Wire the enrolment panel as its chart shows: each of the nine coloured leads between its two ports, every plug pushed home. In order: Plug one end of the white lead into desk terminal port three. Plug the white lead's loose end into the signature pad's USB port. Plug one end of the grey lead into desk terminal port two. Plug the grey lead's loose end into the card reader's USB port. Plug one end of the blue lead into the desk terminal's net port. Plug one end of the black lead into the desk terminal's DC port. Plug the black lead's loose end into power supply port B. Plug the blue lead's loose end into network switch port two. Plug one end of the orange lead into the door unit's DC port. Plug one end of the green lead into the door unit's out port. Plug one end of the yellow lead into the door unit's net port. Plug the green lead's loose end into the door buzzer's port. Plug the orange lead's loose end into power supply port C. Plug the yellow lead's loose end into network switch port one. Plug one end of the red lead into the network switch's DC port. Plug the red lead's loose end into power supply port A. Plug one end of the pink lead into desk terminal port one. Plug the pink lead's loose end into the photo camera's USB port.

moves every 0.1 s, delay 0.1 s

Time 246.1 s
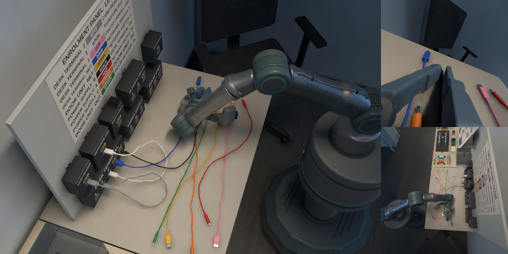C555 R515809511537533587593487466009e558721454

R503483499499497501500
R499471497500493502500
R493468494502488503500
R487475490504484503500
R483484487504482502500
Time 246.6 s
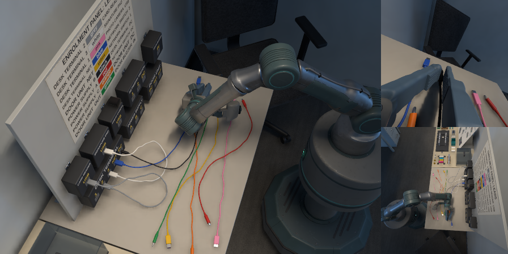C555 R514801510527533590596489475009e564712452

R481490486503481501500
R479493484502480501500
R479495483502480501500
R478497481502481501500
R477497481501481500500
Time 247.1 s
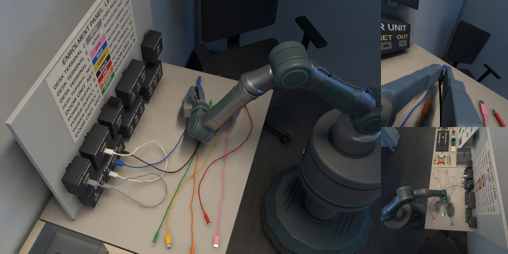C555 R504796502494528596599492508009e569706446

R477497480500481500500
R477497479500480500500
R476497478500480501500
R476497477499480501500
R476497477499481500500
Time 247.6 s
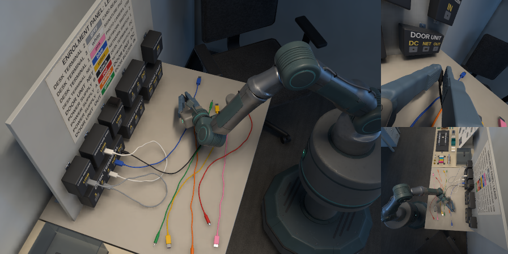C555 R491795492462527589591492541009e572702443

R475498477499481499500
R474497476498480500500
R474497475498480500500
R475497475498480499500
R473498475499480499500
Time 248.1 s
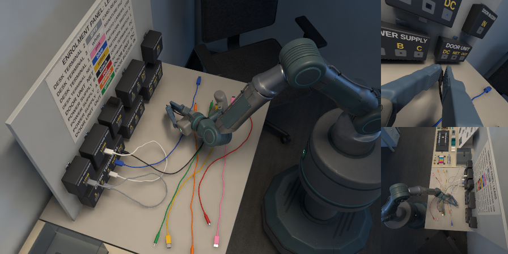C555 R477794480435529570572493570009e575699443

R472498474499480499500
R472500475499481498500
R473502478500483498500
R477506486500487498500
R482510495500492498500
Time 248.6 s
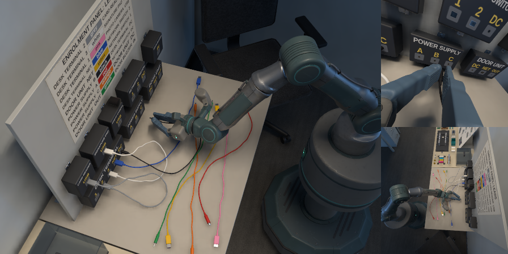C555 R462795467417533545545492589009e575700445

R488509501500495499500
R493504503
R497500502
hold
R500498501
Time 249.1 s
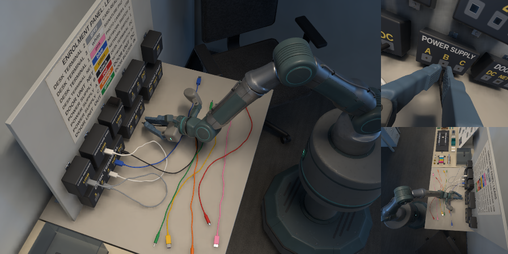C555 R456799466414534538537491593009e571703447

hold
hold
hold
R496498503500503501500
R491497506500506501500
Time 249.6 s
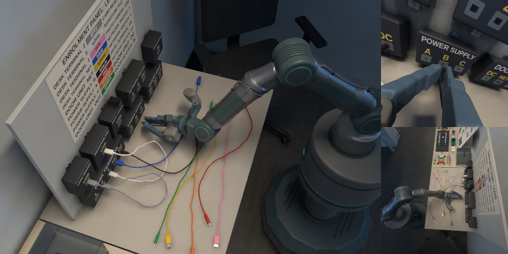C555 R455799466414534538537491592009e571703447

R489498505
R492498504500502500500
R494497503
R495497503
R494497503500500501500
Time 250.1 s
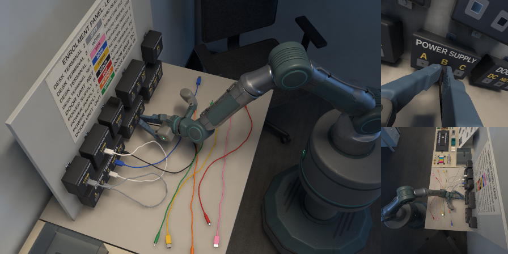C555 R451799468416534543542491590009e568706446

R493498503
R492498504
R490498505
hold
hold
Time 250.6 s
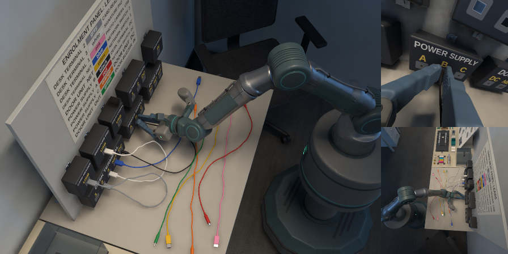C555 R449799469416534542542491590009e568707447

R497498502
R500498501500500502510
R500498501500500501508
hold
hold
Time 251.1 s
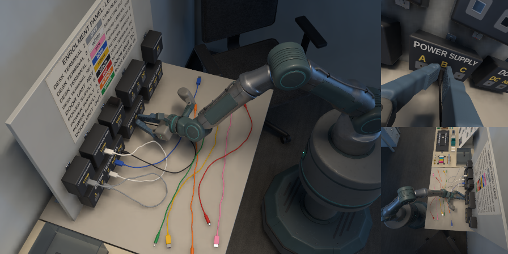C555 R449799469416534542542492590016e568707447

R503496499
R508487497
R516477495500501501500
R528473499500506501500
R537476507499510501500
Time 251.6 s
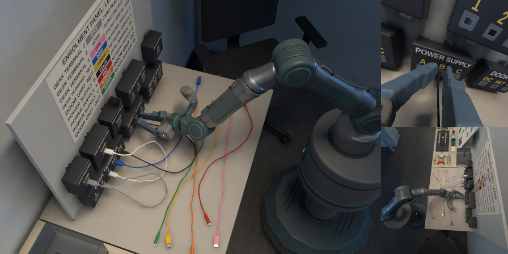C555 R453793468416533543543492590017e571704446

R539485521499515501500
R536495533499518501500
R533502539500520501500
R531502540500520501500
R531502539500521500500
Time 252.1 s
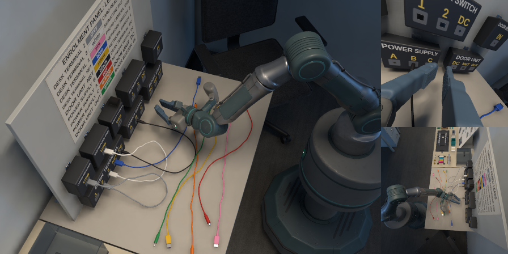C555 R471789481431532564566494575017e578696445

R531502538500521500519
R530503537500520500500
R529503537500520500500
R529503536500521500500
R529503533500521500500
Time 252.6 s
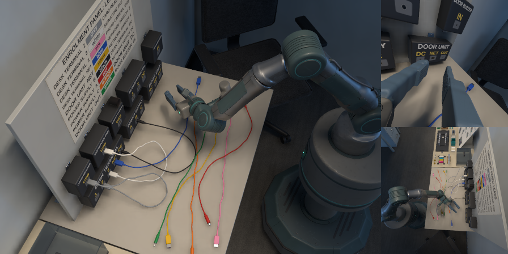C555 R486790499457532584588494547036e576698448

R528502532500520500500
R527502532500520500500
R526503531500520500500
R526503529499520500500
R525504528499520501500
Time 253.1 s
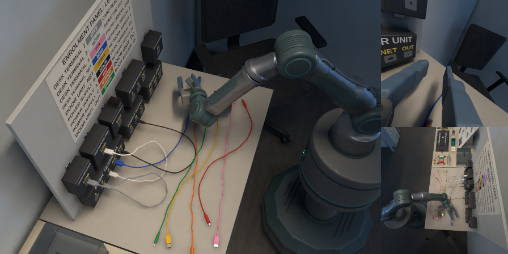C555 R499792515488533594599494514036e572702453

R525506526498519500500
R521511523498518499500
R518514518498515499500
R511518510499511499500
R506517504499506498500
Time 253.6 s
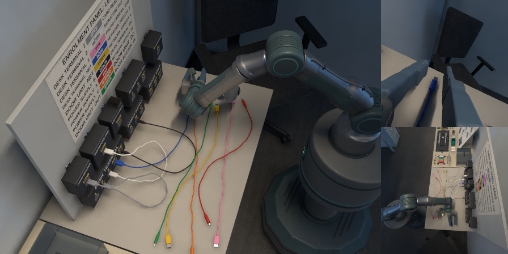C555 R510798526518536592598494484036e567708460

R502512500
hold
hold
hold
R498505499500501500485
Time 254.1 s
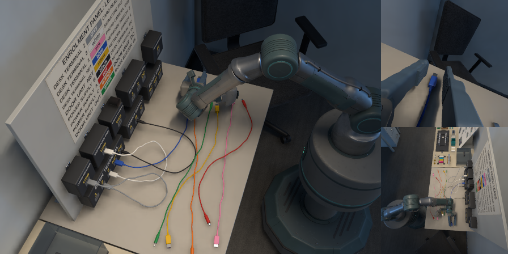C555 R510802526521536591598492480036e564713461

R495510497
R495512497
R497509499
R500507500
R501506500
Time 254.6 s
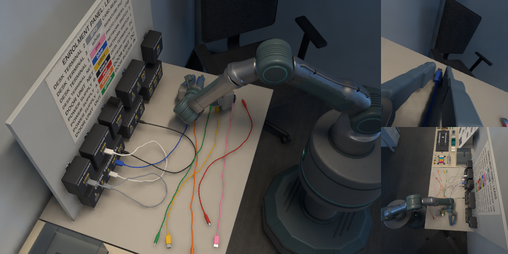C555 R508807525522536591597492479021e561717461

R501505500
R501504500
R501502500
hold
hold
R501502500500500499480
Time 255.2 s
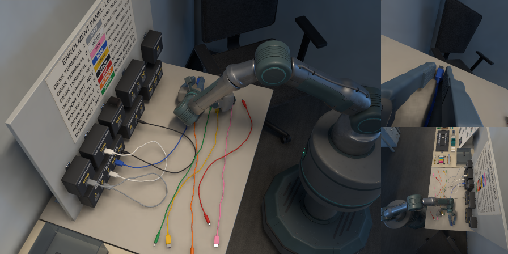C555 R508809525522535591598492479020e560719461

hold
hold
hold
R503494500499499500500
R502482500499497501500
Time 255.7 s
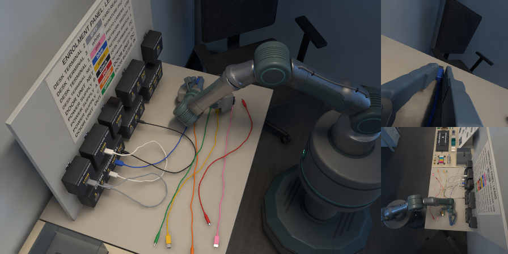C555 R508809525522535591597492479015e560719461

R498468498500493502500
R494463493500488503500
R489466487501484503500
R485472484501482502500
R482478482501481501500
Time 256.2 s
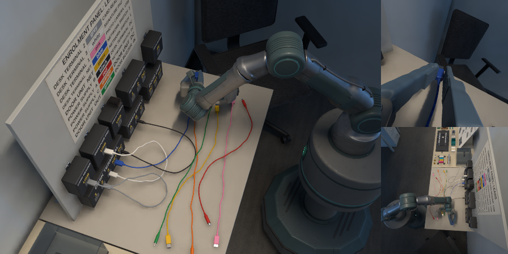C555 R505796523506535593600495495015e568706458

R481480480501481501500
R482481479500481501500
R481481477500481501500
R481482477500480501500
R480482476499480501500
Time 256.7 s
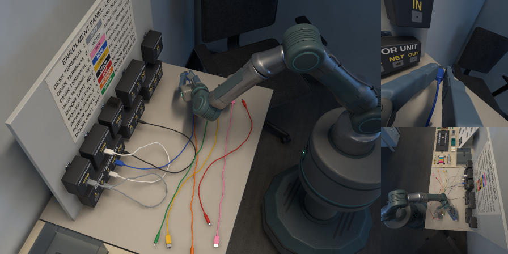C555 R495786512474534590596497529015e578696453

R480481476499481501500
R480480475499481501500
R479481475500480501500
R480480474500480501500
R480480474500481500500
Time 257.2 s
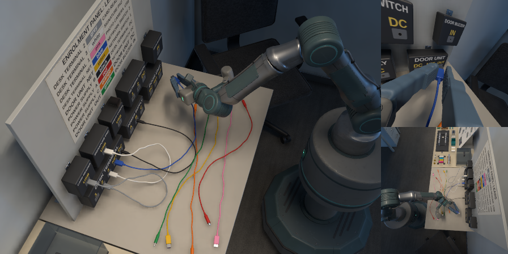C555 R484778500445534576580498560015e587688452

R480479473500481500500
R478479473501480500500
R478480472502480500500
R478482474502481499500
R478486477502483498500
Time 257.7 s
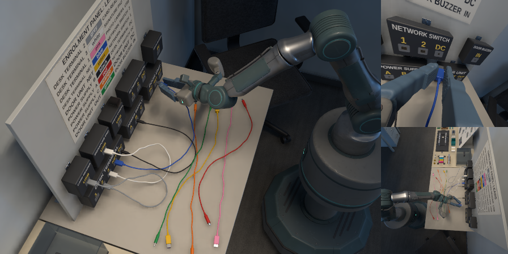C555 R472768486422534553556496583015e594684452

R481495485502487498500
R484504494502492498500
R488508501501496498500
R493504503
R497500502
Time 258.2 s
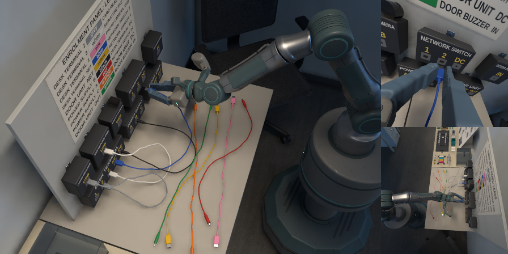C555 R462767479415536538538492592015e592685454

R499498501500500501500
hold
R501498501
hold
hold
R496498503
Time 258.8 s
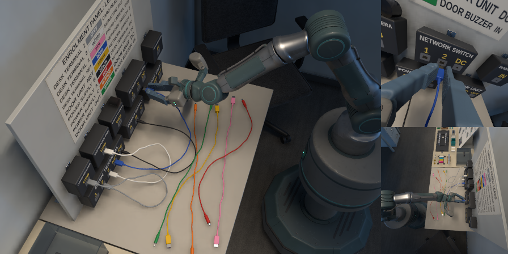C555 R461768480415535538538492592015e591686454

R491497504500501501500
R490497505
R493498503
R496498503
R496498502
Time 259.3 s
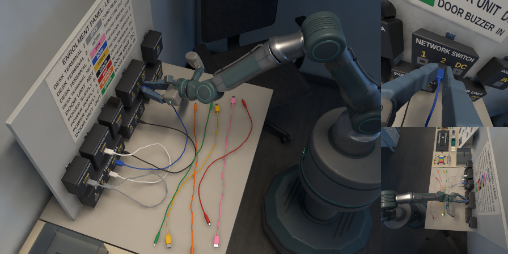C555 R457767481415535539539492592015e588688455

R496498503
R495498503501501500500
R495498503
R493499504
R491499504
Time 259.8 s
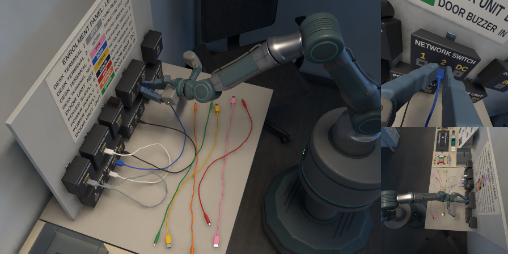C555 R456767482415536539539491592014e587688455

R490498505
hold
hold
hold
R497498502
R500498502500501501510
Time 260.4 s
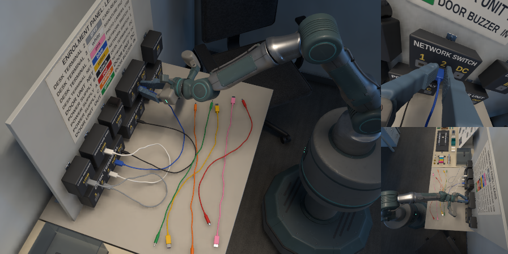C555 R454768482415536539538491592014e586689455

R500499502500501501507
hold
hold
R503495499500500501500
R509486496
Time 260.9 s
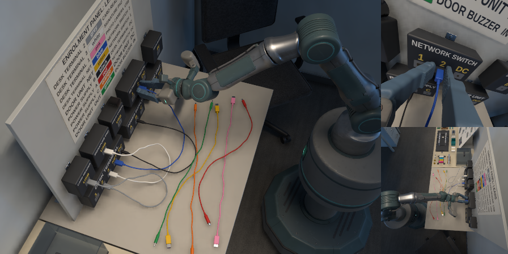C555 R453768483415535539539492592022e585689455

R516477494500501501500
R526471493498504503500
R533474494497508504500
R536485499496513505500
R534499504496517504500
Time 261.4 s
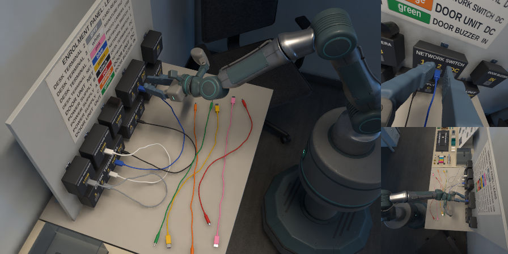C555 R463758480416533543544495590022e595683453

R531509509496519503500
R530511510497519502500
R530514510498519500500
R530515509499520500514
R529518509499520499500
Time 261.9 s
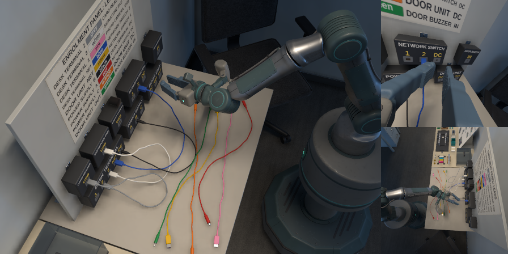C555 R479761483431532565569503572022e597682448

R528520509499519498500
R528521509500519497500
R527523509500520497500
R526524508500520497500
R526524508501519496500
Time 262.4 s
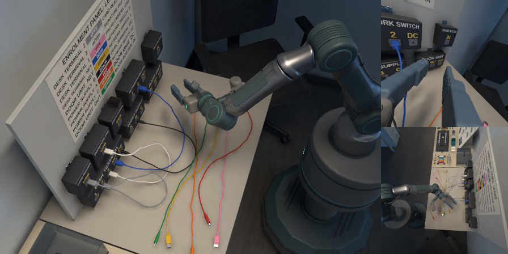C555 R493771487458534584589501545036e590687444

R525524507501519495500
R523526507501519495500
R521528507501518495500
R518531507501517495500
R510534506501515495500
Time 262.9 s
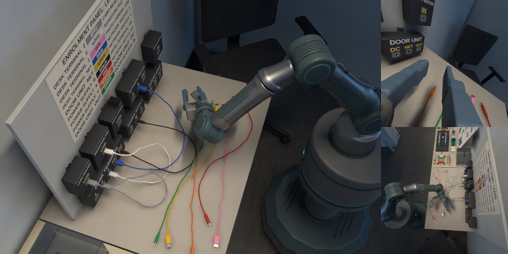C555 R504785490490535593599493513036e578697441

R503535505501512496500
R498531504500508497500
R497522503500505499500
R498511502
R500503501
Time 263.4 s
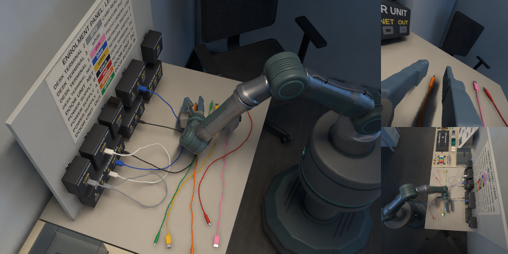C555 R505801492510534594599486494036e565712441

hold
hold
R497505501500499500480
R495511501
R495513501
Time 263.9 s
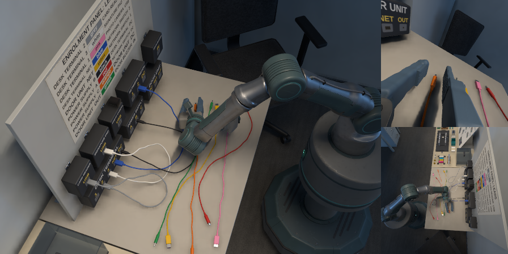C555 R505803492510534594599486494036e564713441

R498510500
R500507500
R501506500
R501505500
R501505501
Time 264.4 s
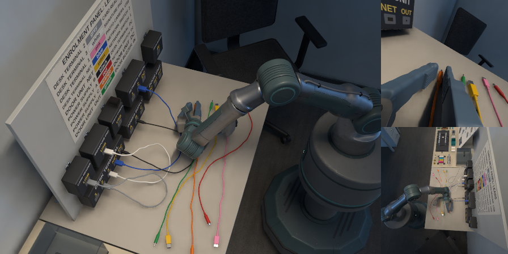C555 R503808493510533594599486495016e561718441

hold
hold
hold
R502503500499500499485
hold
hold
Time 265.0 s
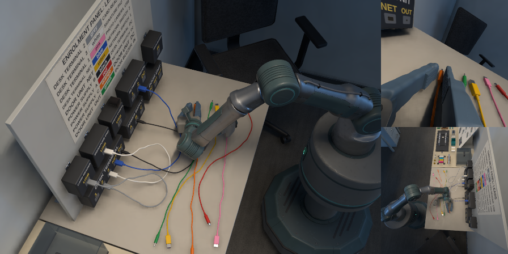C555 R503809493509533594599487495015e561718441

hold
R504501500
R506490499500499499500
R509476498500498500500
R512459496501494502500
